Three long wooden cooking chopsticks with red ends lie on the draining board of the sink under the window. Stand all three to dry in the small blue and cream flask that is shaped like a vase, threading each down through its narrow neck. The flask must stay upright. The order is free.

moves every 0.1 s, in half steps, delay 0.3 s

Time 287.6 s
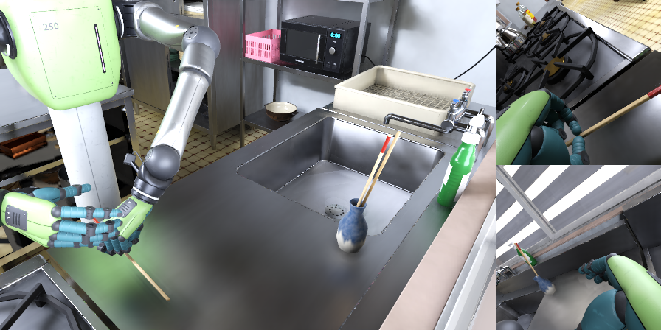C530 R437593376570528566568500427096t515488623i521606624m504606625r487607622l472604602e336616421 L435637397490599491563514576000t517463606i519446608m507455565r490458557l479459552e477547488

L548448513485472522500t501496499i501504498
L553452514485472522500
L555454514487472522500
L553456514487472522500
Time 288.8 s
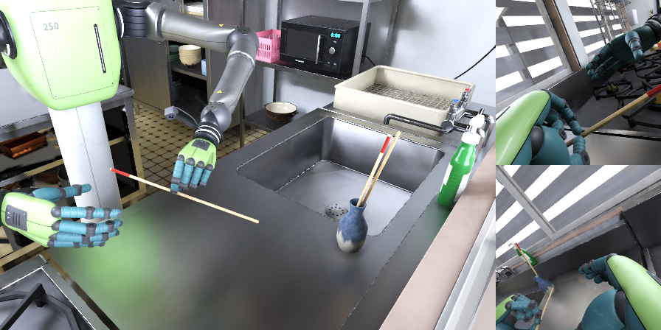C530 R437593376570528566568500427096t515488623i521606624m504606625r487607622l472604602e336616421 L469605405468577445490555583000t518463606i519446608m507455565r490458557l479459552e498560531

L563468514485472522500
L563470514484472520500
L563470514484470520500e489540529
L562470512485470522500e487534524
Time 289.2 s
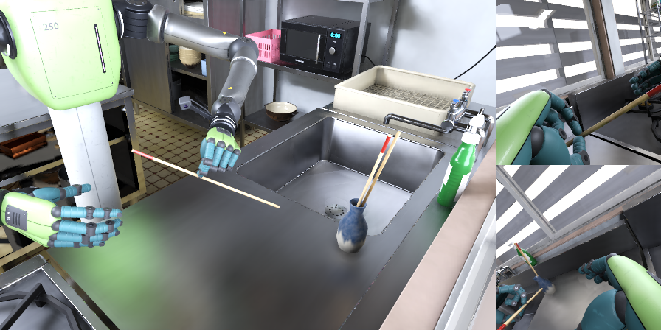C530 R437593376570528566568500427096t515488623i521606624m504606625r487607622l472604602e336616421 L481598407470567432467560573000t518463606i519446608m507455565r490458557l479459552e498568540

L562470512485472522500
L562474512487472522500
L565474513486470520500
L564474511484470520500
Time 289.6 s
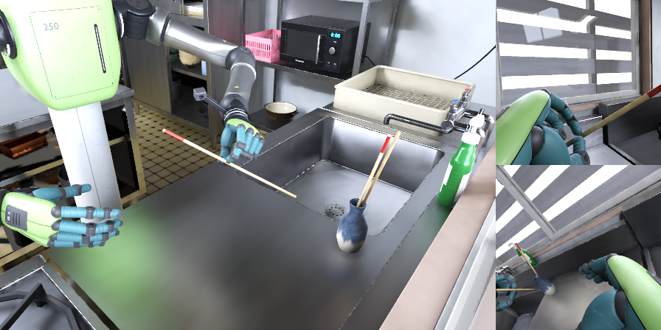C530 R437593376570528566568500427096t515488623i521606624m504606625r487607622l472604602e336616421 L495591410477554419443560556000t518463606i519446608m507455565r490458557l479459552e495576546

L564474511484470520500
L564474509485470522500
L566476509487470522500e493514487
L566478509486470520500e494510483
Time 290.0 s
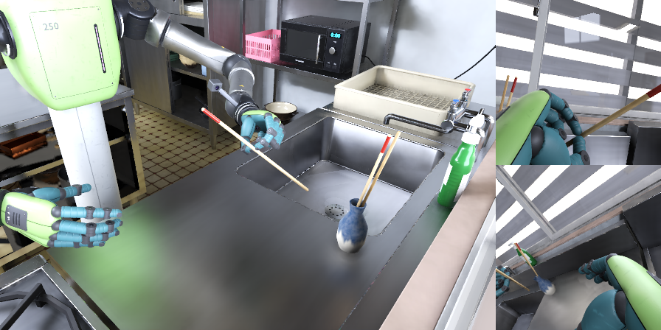C530 R437593376570528566568500427096t515488623i521606624m504606625r487607622l472604602e336616421 L511584413489540409422554533000t518463606i519446608m507455565r490458557l479459552e491584548

L565476507484470520500e493510479
L565478507484472520500
L565478507486472520500
L567480506487470522500
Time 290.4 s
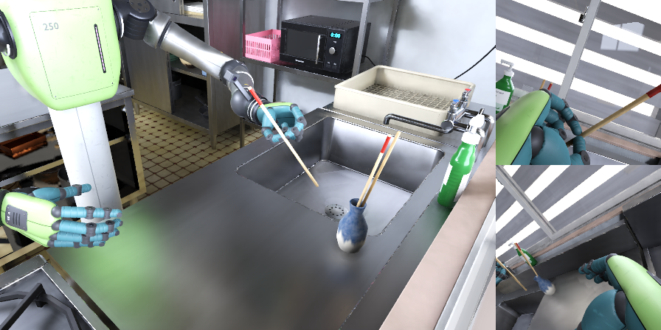C530 R437593376570528566568500427096t515488623i521606624m504606625r487607622l472604602e336616421 L526579415505530405410543509000t518463606i519446608m507455565r490458557l479459552e490587545

L566480503487470522500
L566480501486470520500e495496454
L568480500486470520500
L569484498486470520500
